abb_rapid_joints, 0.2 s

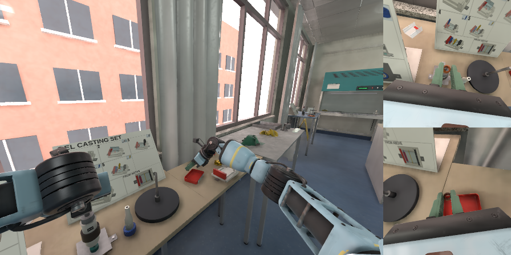R joints 103 56 -60 52 -81 61 -40, 705 -510 943, 62 32 -71, 46 -89 0, 18. L joints 137 4 -96 87 -120 78 84, 617 -62 1058, 74 -5 -67, -8 -100 -1, 18. Torso joints 376. Base. Camera 194 -63 1329, 72 -66 -24, -68 -74 0
T_ROB_R: MoveAbsJ [102.8,55.6,-59.7,52.4,-80.9,60.8,-39.8], vmax, fine, tool0;
T_ROB_R: g_MoveTo 17.8;
T_ROB_L: MoveAbsJ [137.2,4.5,-95.9,87.4,-119.9,78.3,83.6], vmax, fine, tool0;
T_ROB_L: g_MoveTo 17.6;
Set_torso [375.8];
Set_base [0.0,0.0,0.0];

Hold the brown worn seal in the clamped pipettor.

T_ROB_R: g_MoveTo 0.3;
T_ROB_L: MoveAbsJ [136.3,4.5,-96.3,86.2,-120.6,77.2,82.9], vmax, fine, tool0;
T_ROB_L: g_MoveTo 0.2;
